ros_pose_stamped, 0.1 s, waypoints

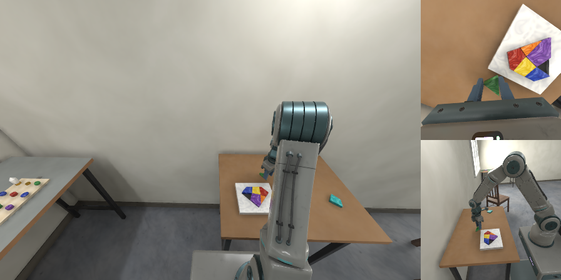R 504 -154 896, 1 -1 -100, -56 83 -1, 34. Base. Camera 10 152 1518, 79 2 -61, 2 -100 0
pose: {position: {x: 0.5040, y: -0.1537, z: 0.8961}, orientation: {x: -0.291, y: 0.957, z: -0.005, w: 0.002}}
gripper: {position: 0.0338}
base: {forward: 0.0000, left: 0.0000, turn_left: 0.000}

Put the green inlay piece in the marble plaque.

pose: {position: {x: 0.4222, y: -0.0654, z: 0.8861}, orientation: {x: -0.326, y: 0.945, z: -0.002, w: -0.002}}
gripper: {position: 0.0289}
base: {forward: -0.0001, left: 0.0000, turn_left: 0.000}
